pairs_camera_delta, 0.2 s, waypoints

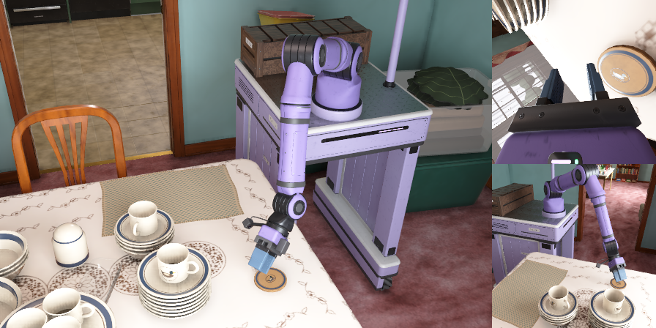R 36 278 1517, -46 87 -18, 37 37 85, 41. Camera 1133, 2 -84 -55

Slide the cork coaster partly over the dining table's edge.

position x=+0 y=+4 z=+0
